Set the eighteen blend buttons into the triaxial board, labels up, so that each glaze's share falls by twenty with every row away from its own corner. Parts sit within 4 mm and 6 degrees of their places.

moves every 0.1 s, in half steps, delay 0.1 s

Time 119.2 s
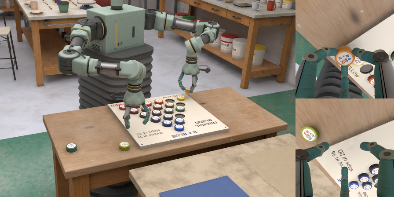C524 R488691610500600500547500588079t500453647i541524647m459523646e416628625 L559693713500600500534500406040t500528646i524486645m475486645e593630771

R341502418500492500500 L389516433500486500500
R341502418498492501500 L419522452
R342502422498490501500 L443524469499494503500
R348508423498490501500 L469526484
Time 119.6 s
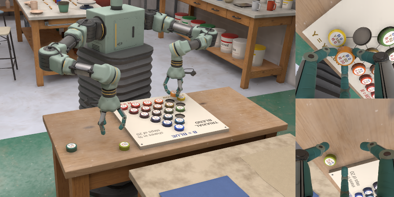C524 R463692596501600500542500591079t500453647i541524647m459523646e398626629 L542696702501600500541500409040t500528646i524486645m475486645e587634755

R357514428500490500500 L486526494
R375522436 L496524500m517512492
R394526447500494500500 L499522503
R422530462498496501500 L499518503499500498500
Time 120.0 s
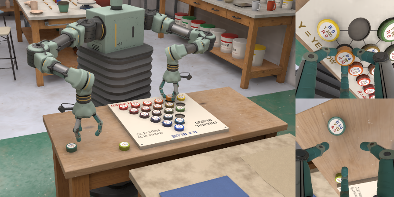C524 R443695586501600500538499592079t500453647i541524647m459523646e389625632 L539700700500600500542500409040t500528646i524486645m475486645e586637753

R446530474498496501500 L502514504
R471522488
hold
R496502500
